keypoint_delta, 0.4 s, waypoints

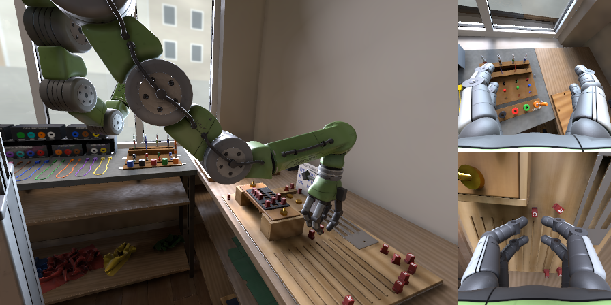R 280 355 535, 0 100 0, 89 0 46, 21, tips 18 -18 147, 18 19 147, -18 19 147, -18 -19 146. L -396 73 1200, 10 62 78, 96 -26 8, 126, tips 18 74 147, 18 -74 147, -18 -74 147, -18 74 147. Base. Camera 425, 1 27 96, 100 -5 0

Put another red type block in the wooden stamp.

R499518501506500502498499498t500500500i500501500m500501500r500500500 L500500501499501499499500499 B499500500
